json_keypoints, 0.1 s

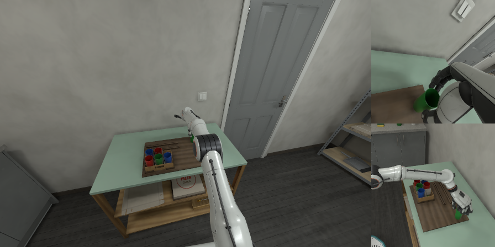R 901 -34 106, 0 0 -100, 77 -64 0, 61, tips 21 25 177, 34 107 178, 9 108 178, -14 57 94, -31 55 85. Camera 32 145 770, 84 -11 -54, -13 -99 0
{"arm": {"points": [900.9, -34.0, 226.2, 870.3, -8.6, 106.0, 932.0, -60.3, 106.4], "thumb": [21.0, 25.3, 176.8], "index": [33.8, 106.8, 178.1], "middle": [9.2, 107.5, 178.1], "ring": [-14.3, 56.7, 94.0], "little": [-30.6, 55.4, 84.8]}}

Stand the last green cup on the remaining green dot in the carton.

{"arm": {"points": [900.7, -34.1, 226.2, 873.4, -11.2, 106.1, 928.9, -57.8, 106.4], "thumb": [21.0, 31.8, 176.8], "index": [33.8, 100.8, 178.1], "middle": [9.2, 101.5, 178.1], "ring": [-14.5, 57.0, 93.4], "little": [-29.5, 55.4, 84.8]}}
